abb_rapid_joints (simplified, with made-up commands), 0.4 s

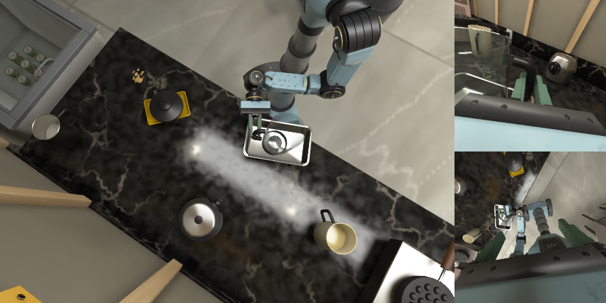R joints 148 -14 -111 38 -28 115 -125, 350 69 702, 0 0 -100, 0 -100 0, 110. L joints -13 3 -14 111 -83 -93 -96, 312 374 167, 22 97 -13, 98 -21 2, 19. Torso joints 487. Camera 467 641 1199, -4 -21 -98, -98 21 -1
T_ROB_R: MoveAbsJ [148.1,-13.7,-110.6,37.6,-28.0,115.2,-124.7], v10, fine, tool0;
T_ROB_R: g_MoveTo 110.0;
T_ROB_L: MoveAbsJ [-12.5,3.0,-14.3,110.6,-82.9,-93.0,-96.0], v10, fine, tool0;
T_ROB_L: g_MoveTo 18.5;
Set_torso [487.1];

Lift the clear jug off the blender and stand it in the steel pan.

T_ROB_R: MoveAbsJ [147.9,-14.2,-110.7,36.8,-28.1,115.5,-124.9], v10, fine, tool0;
T_ROB_L: MoveAbsJ [-12.4,2.8,-14.1,105.5,-82.7,-92.3,-92.6], v60, fine, tool0;
T_ROB_L: g_MoveTo 0.0;
